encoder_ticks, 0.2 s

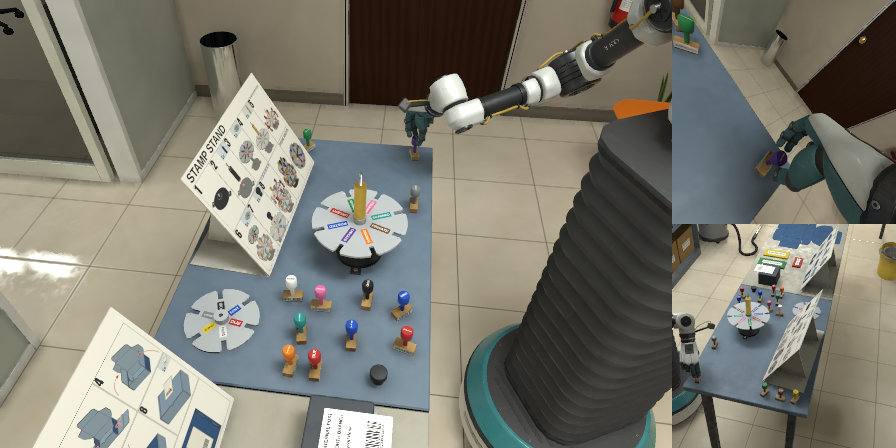R joints -12 40 97 2 -88 97, 310 -546 68, 0 -1 -100, 0 -100 1, 28, tips 15 26 124, 24 69 125, 6 69 125, -10 40 66, -21 39 60. Torso joints 445. Base. Camera 855 491 888, -20 -68 -71, -95 30 -1
1915,2501,3155,2067,1049,3156,28,15,26,124,24,69,125,6,69,125,-10,40,66,-21,39,60,445,0,0,2048

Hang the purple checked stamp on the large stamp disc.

1919,2491,3143,2057,1059,3152,18,15,30,124,24,64,125,6,65,125,-11,40,66,-20,39,60,445,0,0,2048
